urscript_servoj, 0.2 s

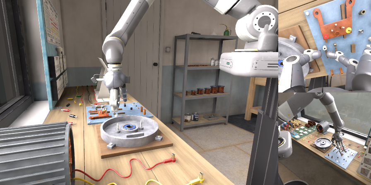R joints -2 49 11 99 -25 39 88, 610 97 40, 0 0 -100, 23 -97 0, 13, tips 0 -20 157, 30 125 157, 0 16 159, -30 124 157. Torso joints 901. Base. Camera 339 792 286, 22 -95 -22, -97 -23 0
servoj([-0.0317, 0.8516, 0.1859, 1.7306, -0.4310, 0.6827, 1.5322])
rq_move(233)
set_thumb([0.000, -0.020, 0.157])
set_index([0.030, 0.125, 0.157])
set_middle([0.000, 0.016, 0.159])
set_ring([-0.030, 0.124, 0.157])
set_torso([0.901])
set_base([0.000, 0.000, 0.0000])

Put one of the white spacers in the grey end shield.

servoj([-0.0341, 0.8590, 0.1811, 1.7294, -0.4311, 0.6722, 1.5368])
rq_move(231)
set_thumb([0.000, -0.020, 0.158])
set_middle([0.000, 0.018, 0.160])
set_ring([-0.030, 0.125, 0.157])
set_base([0.000, 0.000, -0.0001])
